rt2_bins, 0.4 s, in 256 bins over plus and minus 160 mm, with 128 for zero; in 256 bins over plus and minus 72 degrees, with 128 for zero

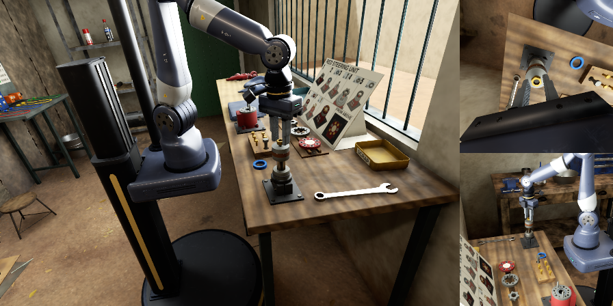R 357 -171 183, 0 0 -100, -53 85 0, 28. Base. Camera 194 -766 491, 3 87 -48, 99 -10 -12

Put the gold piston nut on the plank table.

0 128 129 127 128 128 42 189 128 128 128
